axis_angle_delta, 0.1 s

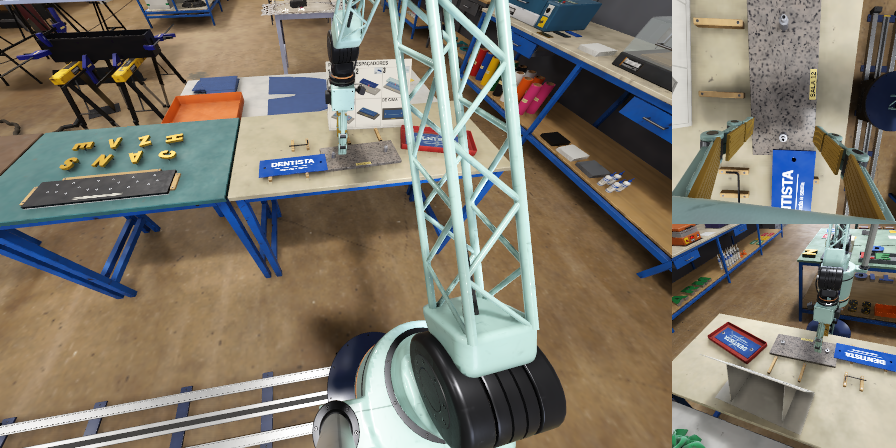R 898 48 979, 1 -1 -100, -100 10 -1, 116. Base. Camera 51 199 1565, 57 -9 -81, -15 -99 0

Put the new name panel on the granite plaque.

position: -0.7 5.6 0.0; rotation: 0.34 0.25 0.90 1.7
base: 0.0 0.0 0.0
